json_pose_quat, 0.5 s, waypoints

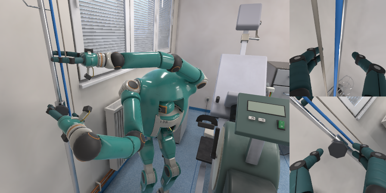R 320 -557 1156, -94 -34 2, -26 66 -70, 75, tips 0 -46 146, 12 45 147, -12 46 147. L 257 -559 1347, 20 -97 12, 98 20 0, 74, tips 0 46 146, 12 -45 147, -12 -45 147. Camera 922 -459 1433, -87 32 -36, 34 94 1
{"right": {"position": [0.320, -0.557, 1.156], "rotation": [0.606, -0.149, -0.682, 0.381], "gripper": 0.075, "thumb": [0.000, -0.046, 0.146], "index": [0.012, 0.045, 0.147], "middle": [-0.012, 0.046, 0.147]}, "left": {"position": [0.257, -0.559, 1.347], "rotation": [0.578, 0.420, 0.514, -0.474], "gripper": 0.074, "thumb": [0.000, 0.046, 0.146], "index": [0.012, -0.045, 0.147], "middle": [-0.012, -0.045, 0.147]}}

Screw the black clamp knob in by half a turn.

{"right": {"position": [0.353, -0.532, 1.155], "rotation": [0.564, -0.080, -0.694, 0.440], "gripper": 0.074, "thumb": [0.000, -0.047, 0.145], "index": [0.012, 0.044, 0.146]}, "left": {"position": [0.242, -0.530, 1.342], "rotation": [0.577, 0.419, 0.514, -0.477], "middle": [-0.012, -0.046, 0.147]}}
